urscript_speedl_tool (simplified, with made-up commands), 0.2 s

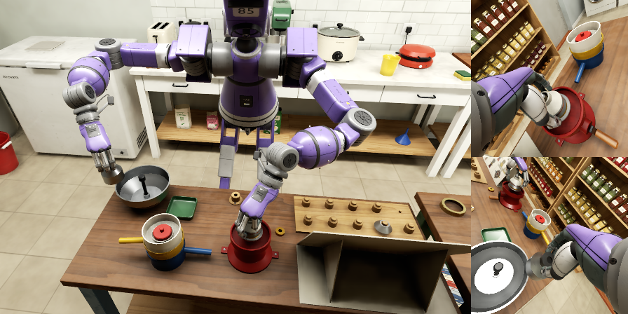R -404 594 726, 0 100 0, 49 0 -87, 31, tips 15 23 124, 21 69 125, 5 69 125, -13 64 122. L 43 682 554, -1 100 -1, 65 2 76, 64, tips 15 -7 124, 24 -87 125, 7 -87 125, -10 -40 66. Base. Camera 827, 0 62 79, 100 0 0

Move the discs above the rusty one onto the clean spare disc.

right: speedl(in_tool([0.000, 0.000, 0.000, 0.00, 0.00, 0.00]), a=5)
right: rq_move(212)
right: set_thumb([0.000, 0.000, 0.000])
right: set_index([0.000, 0.000, 0.000])
right: set_middle([0.000, 0.000, 0.000])
right: set_ring([0.000, 0.000, 0.000])
left: speedl(in_tool([0.000, 0.000, 0.000, 0.00, 0.00, 0.00]), a=5)
left: rq_move(112)
left: set_thumb([0.000, -0.021, 0.000])
left: set_index([0.000, 0.019, 0.000])
left: set_middle([0.000, 0.018, 0.000])
left: set_ring([0.000, 0.000, 0.000])
set_base([0.000, 0.000, 0.00])
